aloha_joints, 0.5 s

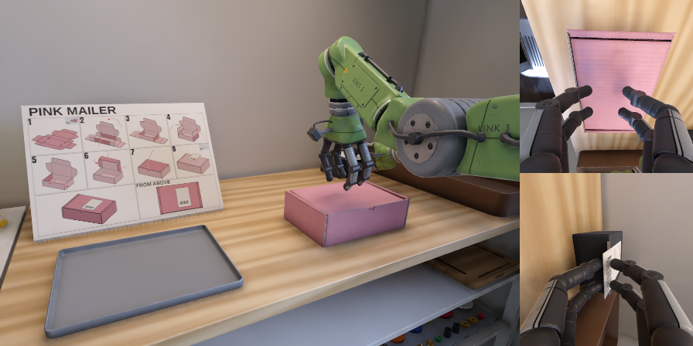R joints 5 37 9 33 43 -14 -38, 858 -228 77, 94 6 -34, 34 2 94, 10, tips 19 -13 147, 18 13 147, -18 12 147, -18 -14 147. L joints -10 9 58 48 67 -144 -107, 570 73 128, 3 -17 -98, 100 5 2, 43, tips 19 30 146, 18 -29 146, -18 -28 147, -18 27 147. Torso joints 676. Base. Camera 7 548 353, 87 -40 -29, -41 -91 3
[-0.168, 0.150, 1.019, 0.832, 1.171, -2.512, -1.868, 0.34, 0.019, 0.030, 0.146, 0.018, -0.029, 0.146, -0.018, -0.028, 0.147, -0.018, 0.027, 0.147, 0.083, 0.652, 0.154, 0.579, 0.757, -0.248, -0.671, 0.08, 0.019, -0.013, 0.147, 0.018, 0.013, 0.147, -0.018, 0.012, 0.147, -0.018, -0.014, 0.147, 0.676, 0.000, 0.000, 0.000]

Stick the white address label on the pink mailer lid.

[-0.035, 0.269, 0.960, 0.745, 1.316, -2.465, -1.972, 0.19, 0.019, 0.020, 0.146, 0.018, -0.019, 0.146, -0.018, -0.019, 0.147, -0.018, 0.017, 0.147, 0.083, 0.651, 0.157, 0.578, 0.754, -0.248, -0.667, 0.00, 0.019, -0.005, 0.147, 0.018, 0.004, 0.147, -0.018, 0.004, 0.147, -0.018, -0.005, 0.147, 0.676, 0.000, 0.000, 0.000]
